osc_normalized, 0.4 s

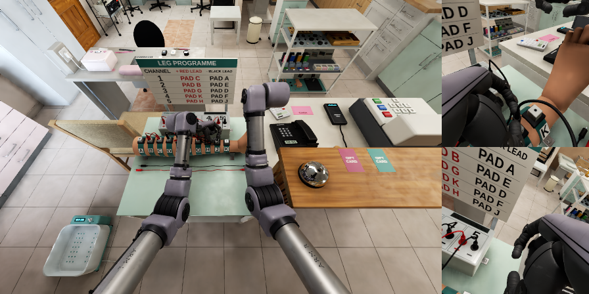R 682 -112 1070, -5 21 -98, 100 -5 -6, 8, tips 16 30 109, 22 63 110, 5 43 74, -11 40 66, -27 38 59. L 628 18 959, -32 -51 -80, -90 43 9, 0, tips 15 -36 108, 22 -56 110, 5 -45 62, -12 -43 55, -28 -40 51. Base. Head 0 60. Camera 227 0 1571, 50 0 -87, 0 -100 0

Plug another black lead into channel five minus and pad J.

[0.000, 0.000, 0.000, 0.000, 0.000, 0.000, 0.83, 0.000, 0.000, 0.000, 0.000, 0.000, 0.000, 0.000, 0.000, 0.000, 0.000, 0.000, 0.000, 0.000, 0.000, 0.000, -0.004, 0.000, -0.026, 0.000, 0.000, 0.000, 1.00, 0.000, 0.000, 0.000, 0.000, 0.000, 0.000, 0.000, 0.000, 0.000, 0.000, 0.000, 0.000, 0.000, 0.000, 0.000, 0.000, 0.000, 0.000, 0.000, 0.000]
